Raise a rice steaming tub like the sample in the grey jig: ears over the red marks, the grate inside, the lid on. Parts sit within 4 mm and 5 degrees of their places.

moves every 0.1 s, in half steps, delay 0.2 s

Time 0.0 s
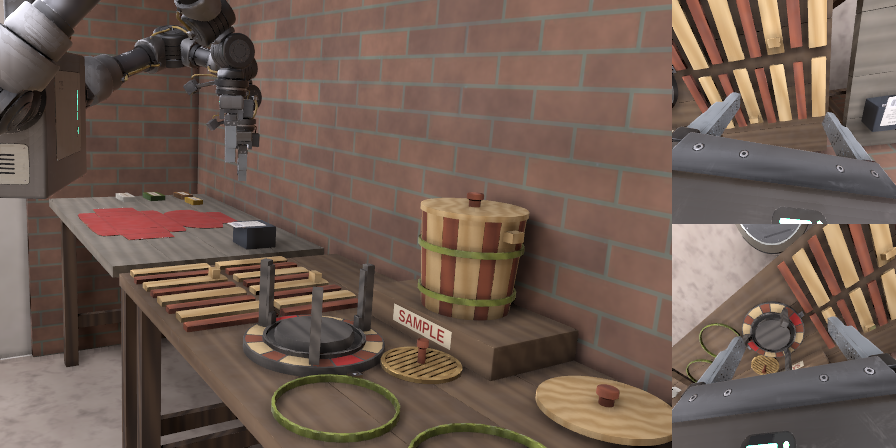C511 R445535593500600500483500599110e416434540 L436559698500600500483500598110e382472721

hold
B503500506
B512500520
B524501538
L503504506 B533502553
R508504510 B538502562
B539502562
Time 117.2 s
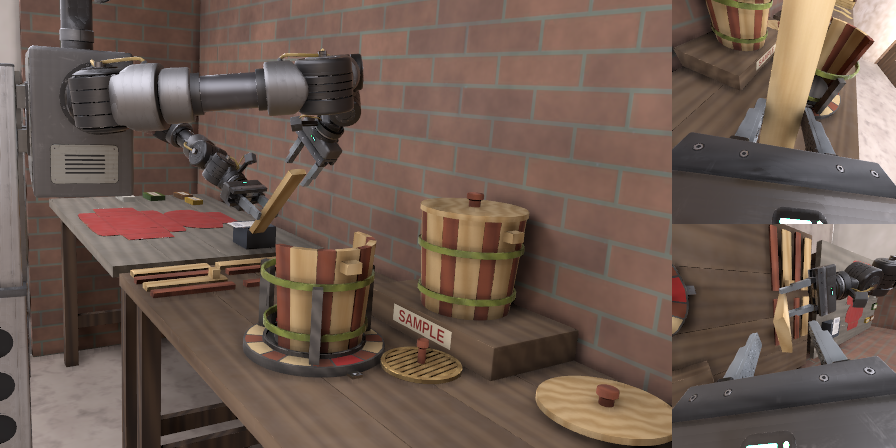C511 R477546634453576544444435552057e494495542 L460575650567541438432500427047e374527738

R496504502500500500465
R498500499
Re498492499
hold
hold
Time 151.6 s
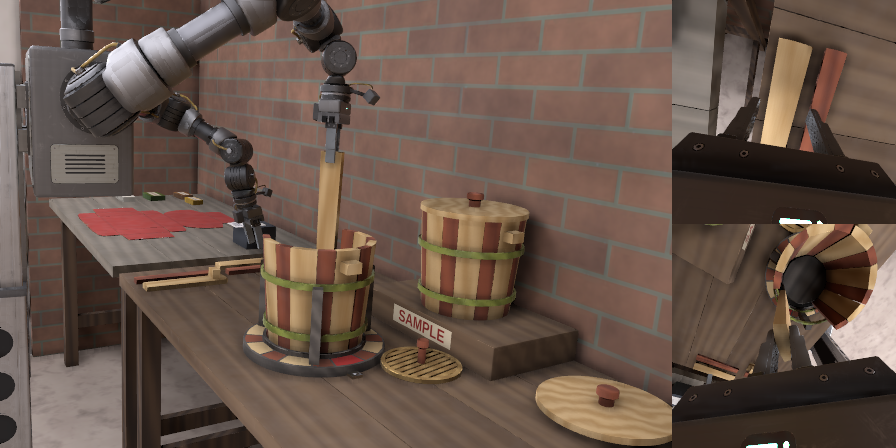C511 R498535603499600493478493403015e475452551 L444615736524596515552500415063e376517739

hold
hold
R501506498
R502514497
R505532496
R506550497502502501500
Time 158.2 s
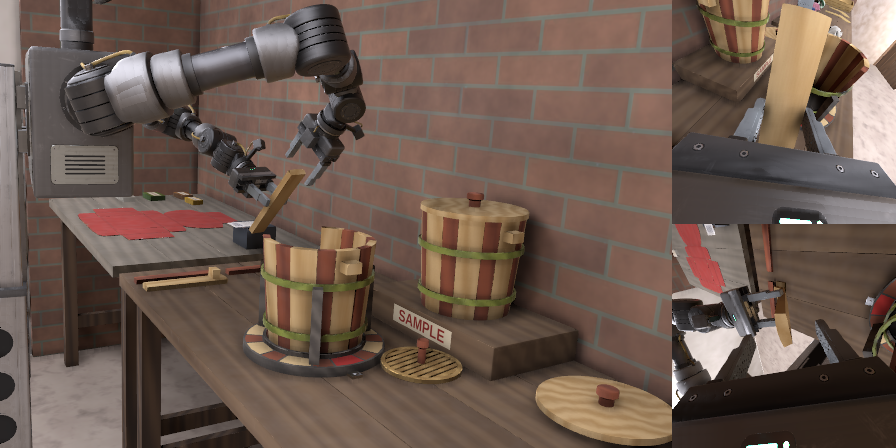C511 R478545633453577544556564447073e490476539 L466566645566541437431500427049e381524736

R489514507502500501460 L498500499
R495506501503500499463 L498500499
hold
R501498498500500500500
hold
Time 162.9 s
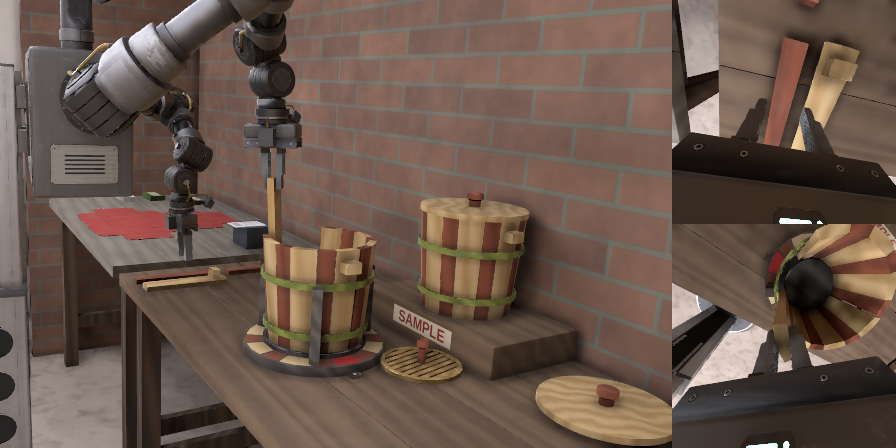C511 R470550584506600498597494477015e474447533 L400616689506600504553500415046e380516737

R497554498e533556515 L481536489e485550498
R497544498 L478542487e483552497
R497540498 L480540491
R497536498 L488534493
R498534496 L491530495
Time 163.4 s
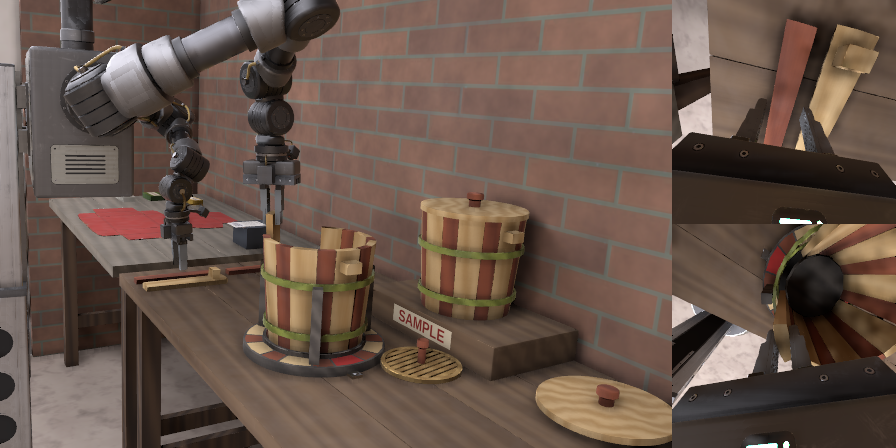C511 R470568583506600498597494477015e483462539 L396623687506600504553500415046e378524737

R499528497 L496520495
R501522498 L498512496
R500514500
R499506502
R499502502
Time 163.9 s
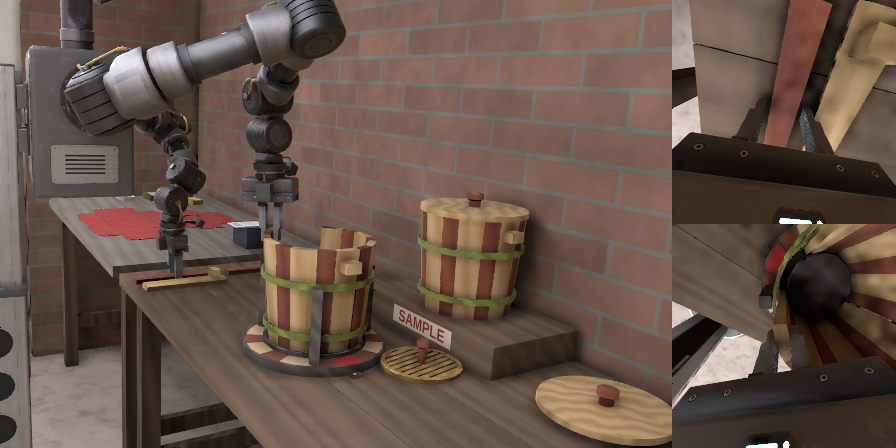C511 R469576583506600498597494477015e487469541 L394630686506600504553500415046e377530736

hold
hold
R498500499500500500540 L500500500500500500460
R498498499500500500540 L500500500500500500460
R500498500500500500540 L500500500500500500460
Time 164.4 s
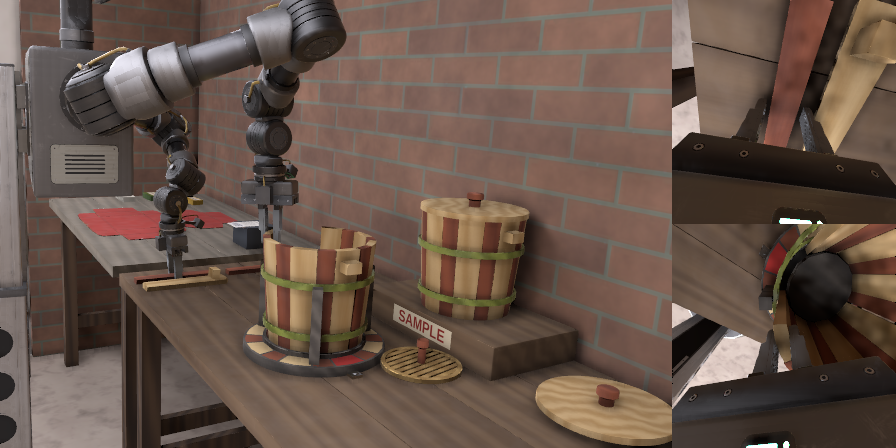C511 R469577583506600498597494477015e487470542 L394630686506600504553500415046e377530736

R500498500500500500540 L500500500500500500460
R501500498500500500540 L500500500500500500490
R500498500500500500540 L500500500500500500490
R500486500500502500539 L500498500500500500490
R501468505502502501500 L500494500
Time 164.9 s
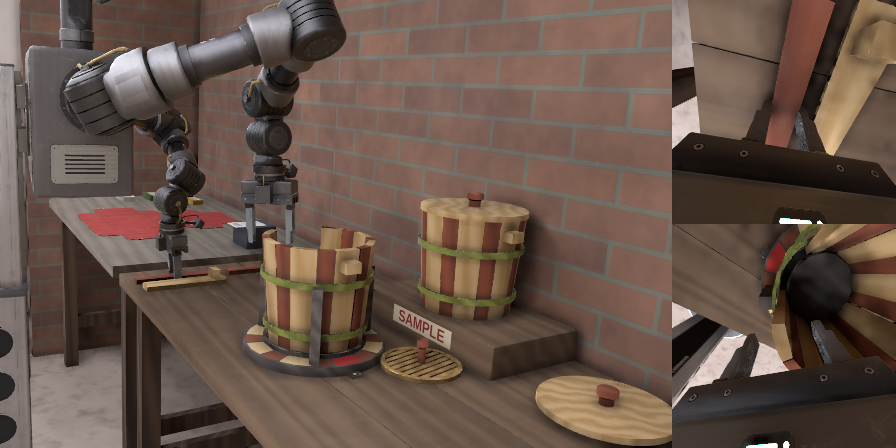C511 R469577583506600498597494477078e487469541 L394630686506600504553500415032e377530736

R503448518506506506500 L499482502
R506432534511512513500 L499468502
R511422556519520523500e486472450 L504444500498504499500
R517420573523526532500e492486451 L515426495498510496500
R521420587526528539500e500502465 L536418482492522490500
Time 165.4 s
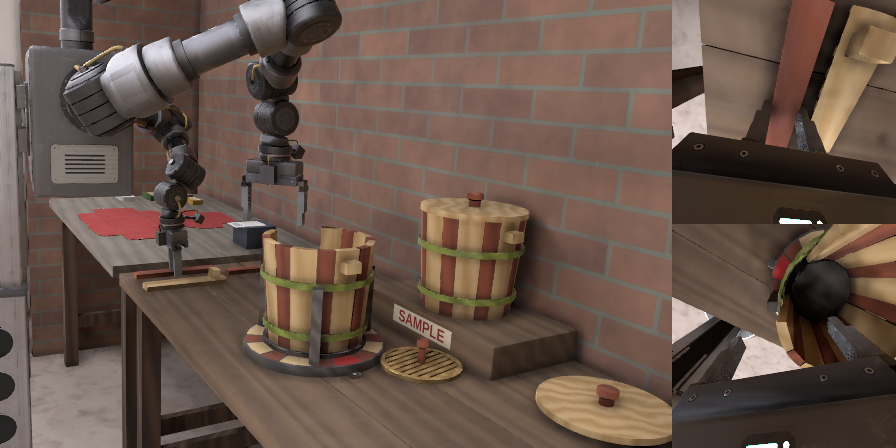C511 R470565588500600503596501471110e485464536 L394625686506600504553500415032e377528737

R523426595525530540500 L560422470489532484500
R523438602524530542500 L581428457485542477500
R526450606521528543500 L594434447484548472500
R527464604519526542500 L601436444484552468500e495480504
R526476594517522538500 L601436444485550466500e498482503
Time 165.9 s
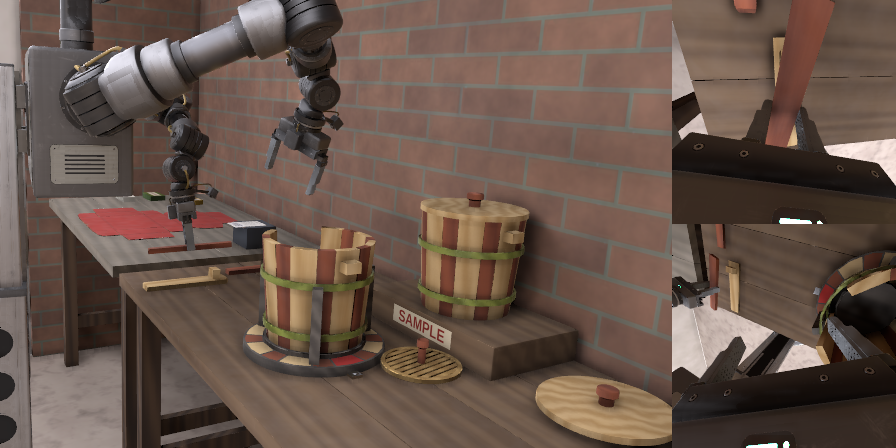C511 R476546612470591529578541452110e485465530 L408605679519598491527486405032e377515739

R518484568511516528500 L600434441487548462500
R510490543506510517500 L600432441490548462500
R502496520505506508500 L600430441492546458500
L599430442496544456500
R501500498500500500500 L599432442497542454500
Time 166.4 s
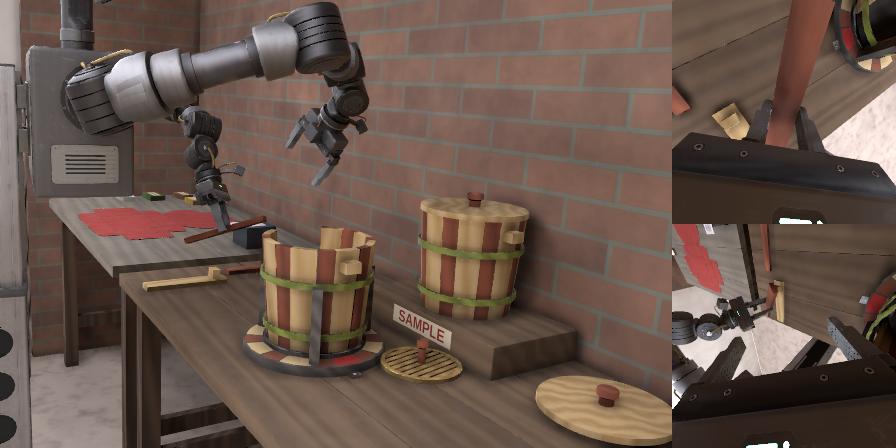C511 R481540631453577543556564447110e489475538 L434588663539586468477476406032e379511739

L599434442498538452500e526514488
L593436448500534453500e527516486
L582442456499530458500e528512484
L559458467499522469500e522512487
R498500499 L537474477501512479500e513510494
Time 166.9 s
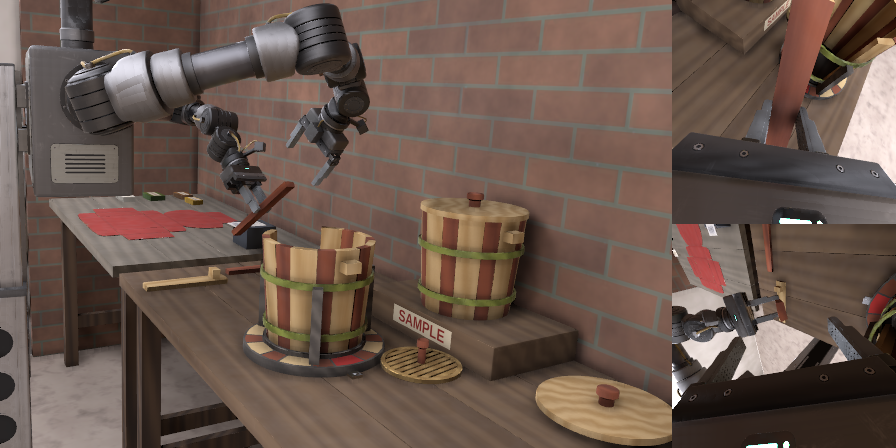C511 R481540631453577544556564448110e490476538 L459571649556566450439492421032e385514735

L516488489500506488500
hold
hold
hold
R496506502500500500460
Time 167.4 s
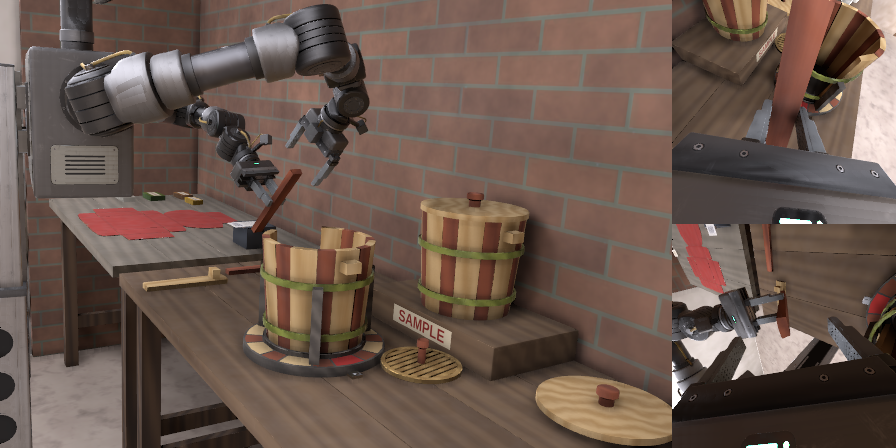C511 R481540631453577544556564448110e490476538 L466566645559559445431501427032e388516734

R489514507500500500460
R480526514501500498460
R474534520501502498460
R474534520503502499460
R482526515502500501460 L500498500
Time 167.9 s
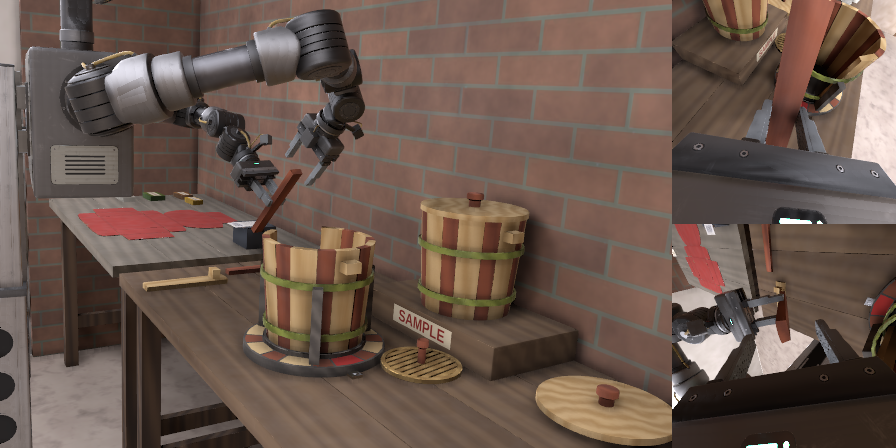C511 R478544633454577544556564448073e490478539 L466566645559559445431501427032e388516734

R490514508500500500460
R496506502500500500463
L500500500
hold
hold
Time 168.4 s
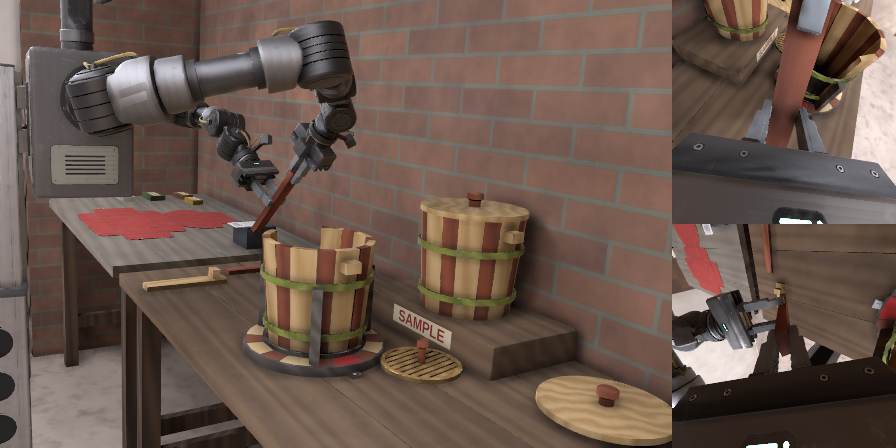C511 R475549636454576545556564448014e491482542 L466566645559559445431501427032e388516734

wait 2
L499498502500500500530
hold
L497498501
L497498501
hold
R500496500 L496496502
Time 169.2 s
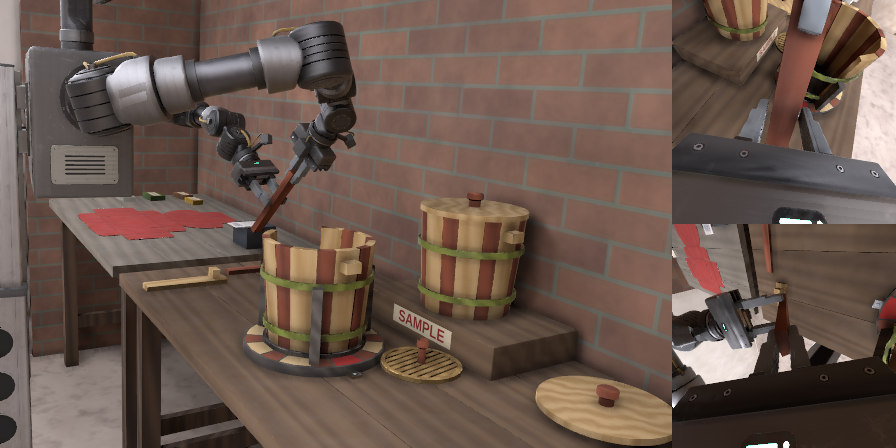C511 R475549636454576545556565448014e491482541 L466566645559559445431501427049e388515734

R500490496495504497500 L487490513499498502500
R503480488486508492500 L480488530499494506500
R504460477473514486500 L473500554500486516500
R507442465460522481500 L472520574501478526500
R512436452451530476500e446388533 L478546596500466535500
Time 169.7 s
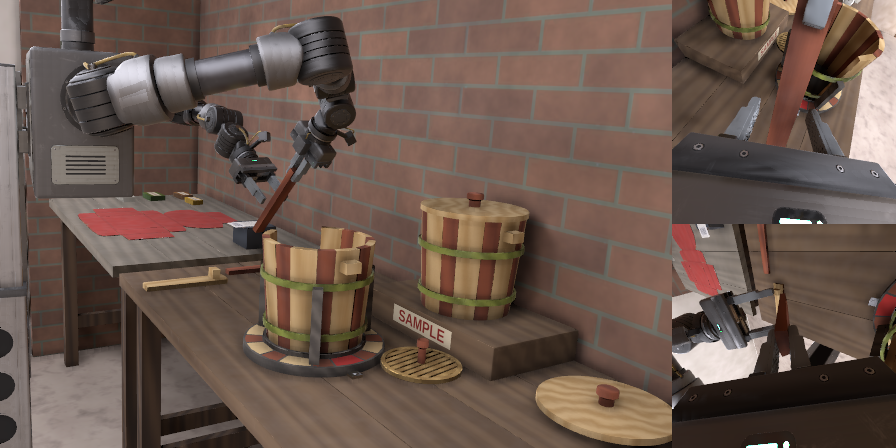C511 R475547634457579543556561444014e490479542 L464565648559560446433499426062e385514736

R517442440447536471500 L484566609501456542500
R527460427448542469500 L487574613504450544500e495482504
R536478416453544470500 L488576614507448544500
R541494411461544475500 L489574612507444539500
R541504415471540478500e489472496 L489574612509442536500
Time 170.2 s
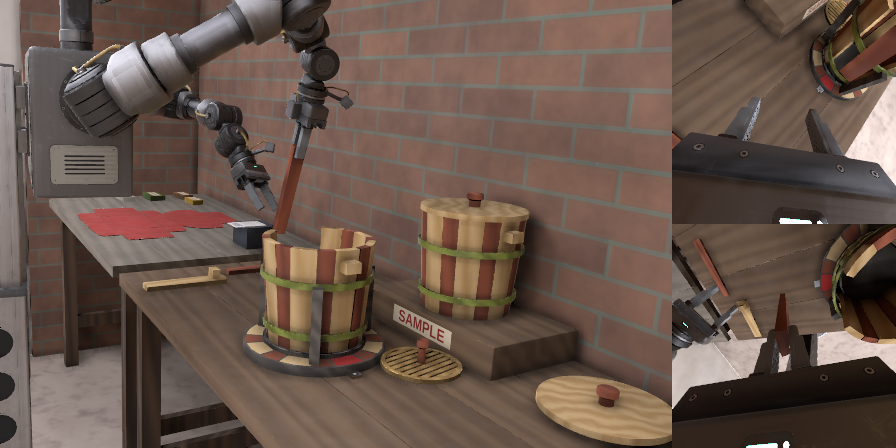C511 R479534622484598514544520412014e478455549 L458577673552578464462483409062e378509739

R532512435482528487500e500486488 L488574614511440532500
R520512458491516492500 L488574614513440529500
R509508480497508498500 L488576611514440524500
L487574604517442519500
L489572582515454514500
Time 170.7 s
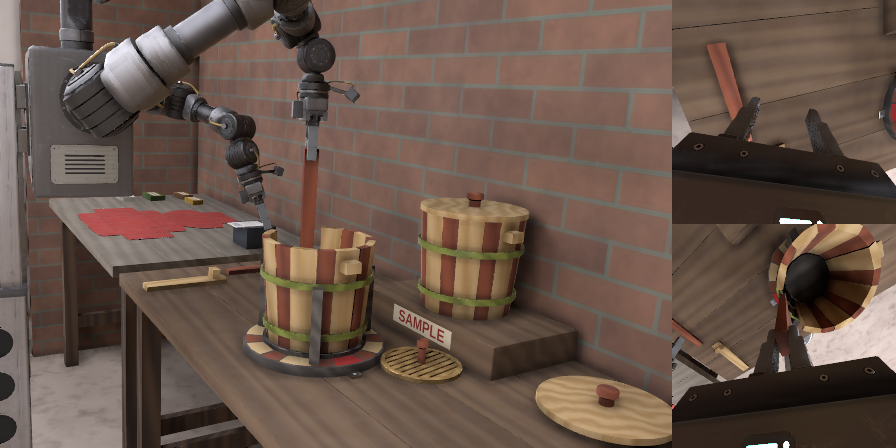C511 R487535603501600494517494402014e474449548 L456596703536593494518487403062e382510737

L491566558511468509500
L496550530507484504500
L498534511
L500516500
hold
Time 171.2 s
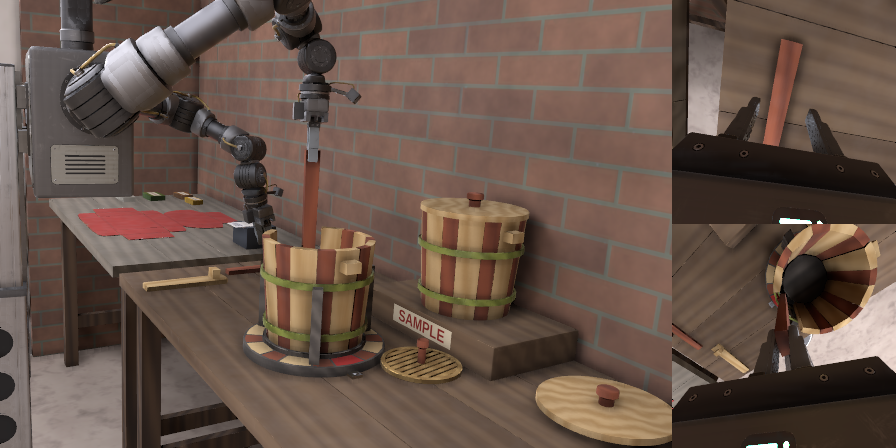C511 R488535603501600493516493402014e474449548 L453613722523596514552500415062e387518734

hold
hold
L500500500500498500500
R500500500 L500500500500498500484
R503506499
R504514500498500499500
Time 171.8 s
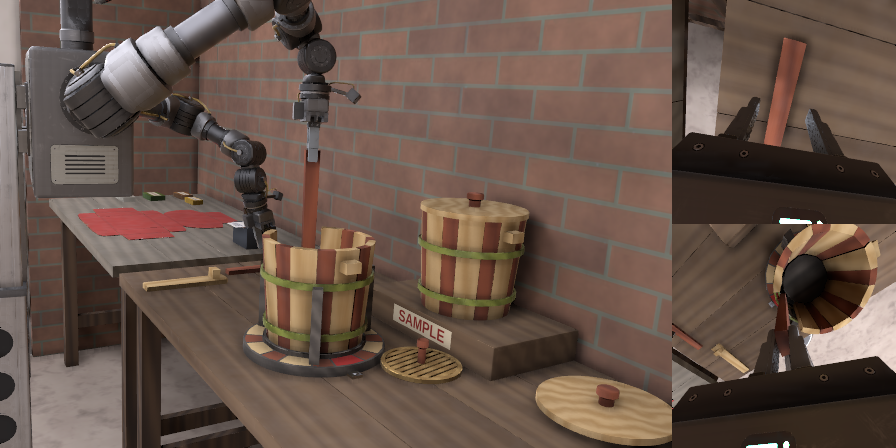C511 R488535603501600494516493402014e474449548 L453615722523596515553500415062e387520733

R507532500
R507550500
R505572499
R505586499
R504588498 L500504500
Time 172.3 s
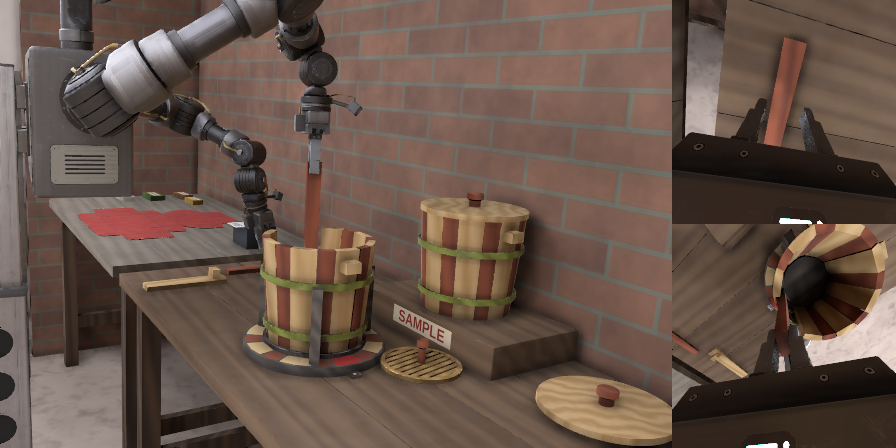C511 R489543603501600493516493402014e477453549 L453615722523596515553500415046e388520733

R501582498 L498512499
R501568498e518540513 L493526496
R500556500e512530512 L490538494
R501544503 L489542496
R500540504 L491542495
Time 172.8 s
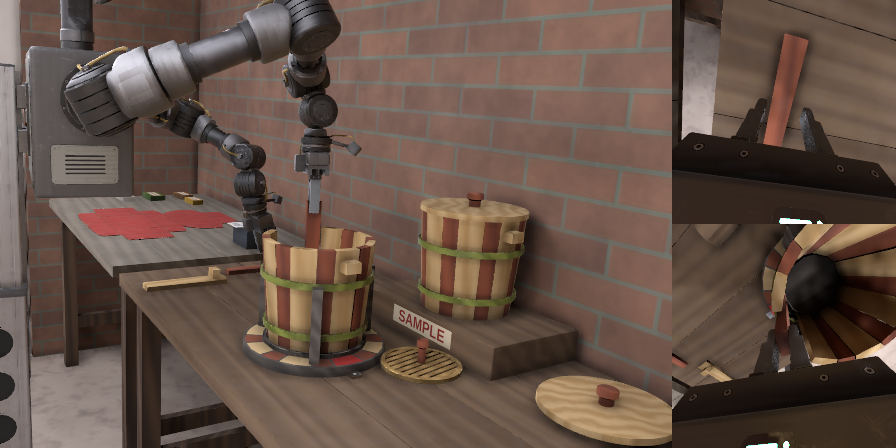C511 R490564602501600493516493402014e484466552 L453619721523596515553500415046e388521733

R502536504 L495538497
R502534501 L497530498
R501530498 L497520498
R501524498 L498510499
R500514500 L498504499
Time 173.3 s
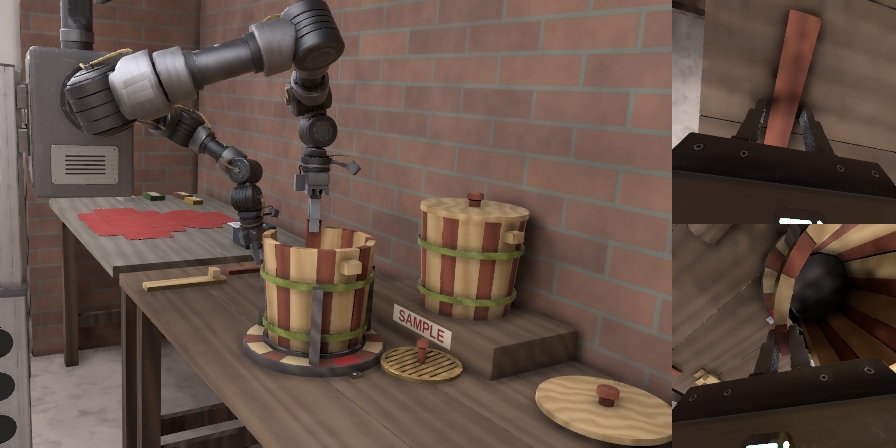C511 R490574603501600493516493402014e486473554 L451629721523596515553500415046e388528732

R500506500
R500502500
L500500500
hold
hold
R500500500500500500540 L500500500500500500460
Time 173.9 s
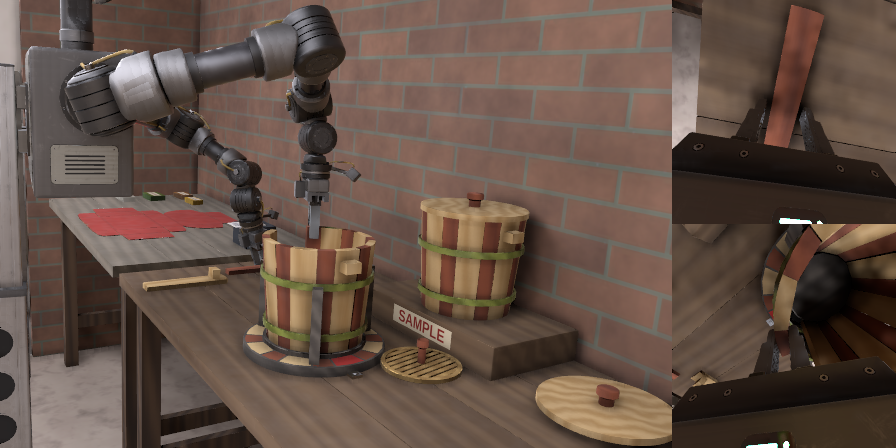C511 R491577603501600493516493402014e487476555 L451630721523596515553500415046e387529732

R498498499500500500540 L500500500500500500460
R498498499500500500540 L500500500500500500460
R500498500500500500540 L500500500500500500460
R500500500500500500540 L499498497500500500490
R500496500500500500540 L499498497500500500490
R500482500502500501540 L500498500500500500490
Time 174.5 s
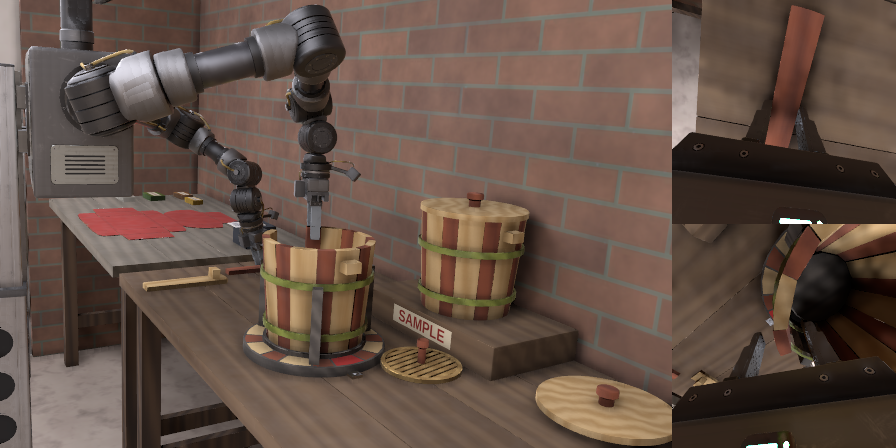C511 R491577603501600493516493402061e487476555 L451630721523596515553500415032e388529732

R498462503503498502527 L499494502
R495440513511488509500 L499476502
R489426526520478517500 L498458499e494468510
R485414540531468526500 L500436493498508496500e489458514
R479414551540458531500 L502420478494516494500e475450522
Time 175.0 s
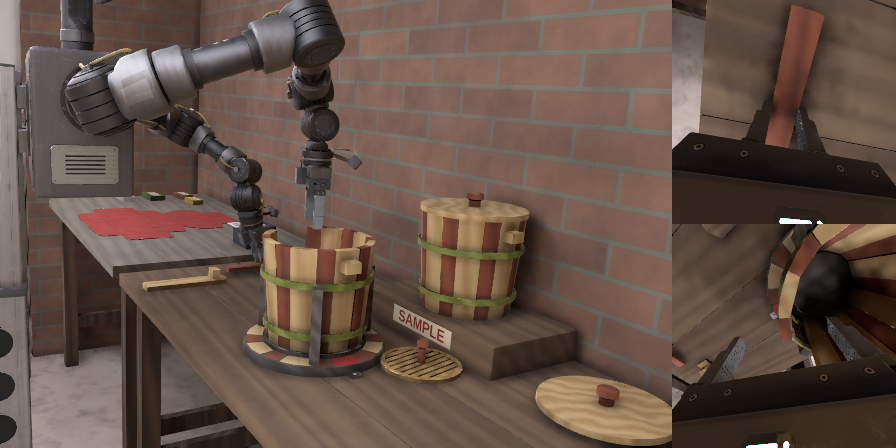C511 R490568605497600498522499402110e486472552 L451627721523596515553500415032e387528732

R476416560549454531500 L510414448488530488500
R475422569553456529500 L518416418485544482500
R475436574553460524500 L524422396482554475500
R476454572549464520500e513532489 L526426385482558471500
R482470557537474515500 L528426382484558465500
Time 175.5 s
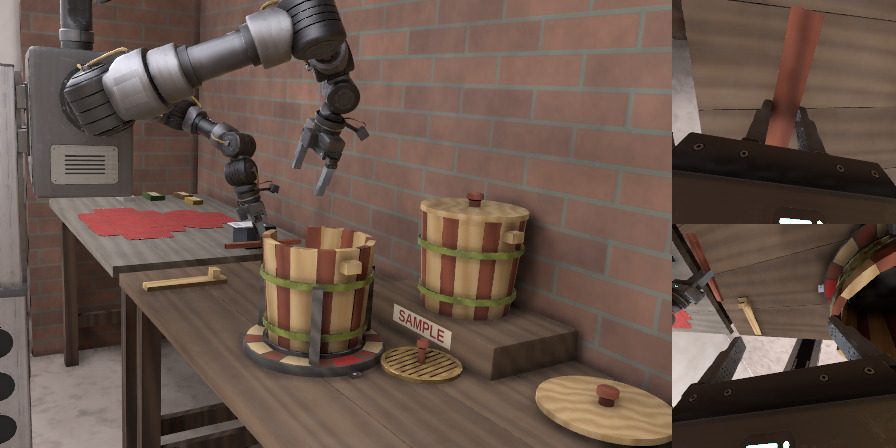C511 R484546620467590530550543425110e487469539 L453606708535594499529488405032e381517737

R488482540524484510500 L527424379484558460500
R493492519513494505500 L526424381487556455500e486504504
L526422381491552453500e495508501
L526420378494548448500
L525422380493546445500
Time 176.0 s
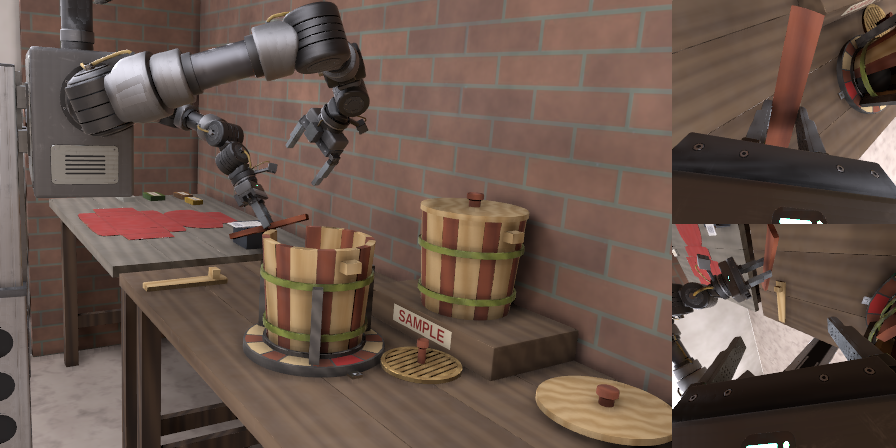C511 R481540631453577544556564448110e489475538 L460587677555576465473476407032e376516739

L523428390495540446500
L520432403496534449500
L515450428497524461500
L510468452498514476500
L506484478498506487500
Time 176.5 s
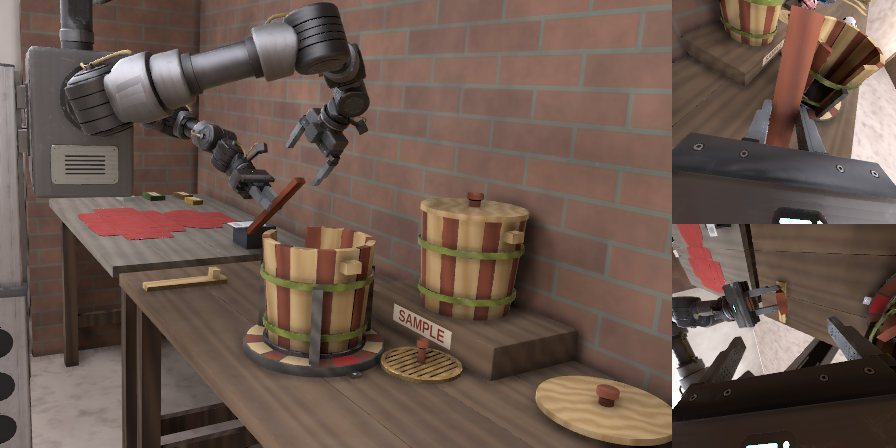C511 R481540631453576544556564448110e490476538 L465568649566546441435495424032e378523737

L501494494
hold
hold
hold
hold
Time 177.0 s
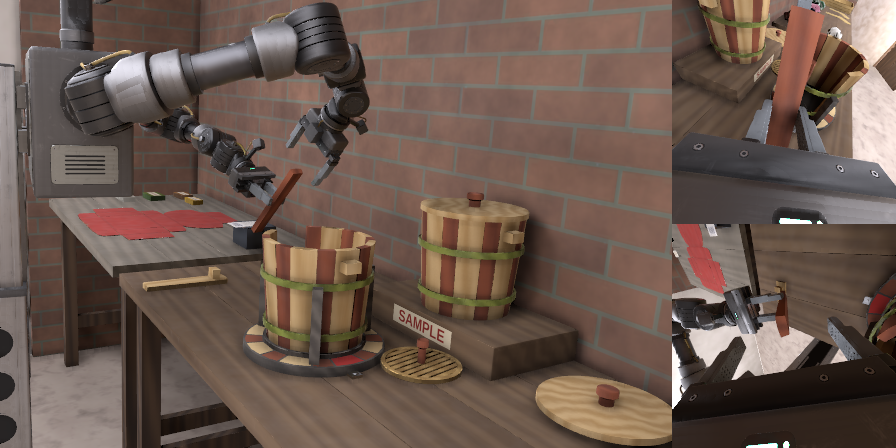C511 R481540631453576544556564447110e490476538 L466565645567541437432499427032e380526736

R495506504501500498460
R489514510500500500460
R481526517500500500460
R478534522498500499460
R476534521498500499460
R481526517500500500460 L500500500
